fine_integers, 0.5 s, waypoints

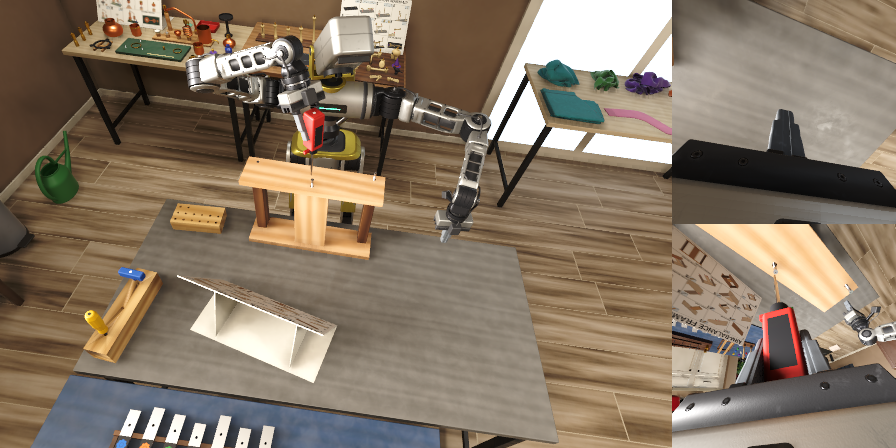R 404 -43 1281, 36 34 -87, -69 73 0, 42. L 451 421 910, 0 0 -100, 0 100 0, 0. Base. Camera 1228 -14 1921, -63 5 -78, -2 100 8
40435,-4334,128053,-9817,24607,2578,4189,45055,42066,91042,3,31391,48,0,0,0,0

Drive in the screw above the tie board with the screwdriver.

40399,-4144,127190,-9856,24546,2513,3178,45010,42046,91069,1,31387,45,0,-23,2,0
